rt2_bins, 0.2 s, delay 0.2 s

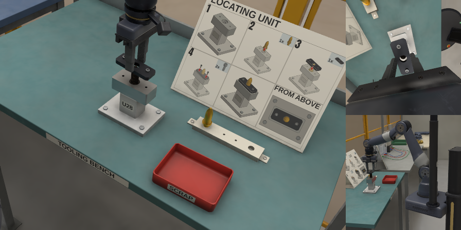R 555 73 175, 0 0 -100, -91 -41 0, 39. Base. Camera 126 -593 723, 49 56 -67, 82 -56 13

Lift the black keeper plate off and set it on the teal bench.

0 116 144 138 128 128 128 186 128 128 128
